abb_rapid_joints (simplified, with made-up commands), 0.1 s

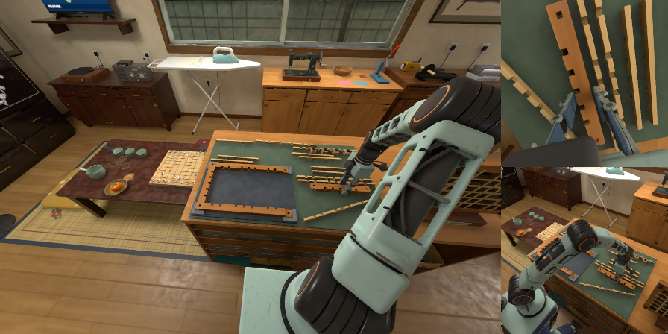R joints 37 47 11 91 -12 43 -111, 505 -265 40, 0 0 -100, 100 0 0, 38. Torso joints 340. Base. Head 5 48. Camera -1 142 695, 67 6 -74, 9 -100 0
MoveAbsJ [37.0,47.3,11.0,91.1,-11.8,43.0,-110.9], v10, fine, tool0;
g_MoveTo 37.7;
Set_torso [340.0];
Set_base [0.0,0.0,0.0];
Set_head [5.0,47.7];

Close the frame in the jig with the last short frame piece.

MoveAbsJ [36.9,47.6,10.9,91.2,-11.9,42.6,-110.8], v30, fine, tool0;
Set_base [-0.1,-0.2,0.0];
Set_head [5.1,47.7];
